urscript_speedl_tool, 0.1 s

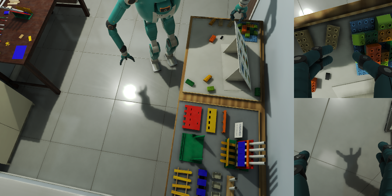R -414 1964 1308, -1 100 0, 95 1 30, 126, tips 0 -75 146, 12 74 147, -12 74 147. L 585 1428 1302, -3 100 1, 90 3 -44, 37, tips 0 27 145, 12 -27 146, -12 -27 146. Base. Camera 2304, -9 91 41, 99 10 0

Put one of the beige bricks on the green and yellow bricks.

speedl(in_tool([0.000, 0.000, 0.000, 0.00, 0.00, 0.00]), a=5) # right
rq_move(0) # right
set_thumb([0.000, 0.000, 0.000]) # right
set_index([0.000, 0.000, 0.000]) # right
set_middle([0.000, 0.000, 0.000]) # right
speedl(in_tool([0.050, -0.082, 0.068, -0.13, 0.01, 0.44]), a=5) # left
rq_move(168) # left
set_thumb([0.000, 0.000, 0.000]) # left
set_index([0.000, 0.000, 0.000]) # left
set_middle([0.000, 0.000, 0.000]) # left
set_base([0.000, 0.000, 0.00])
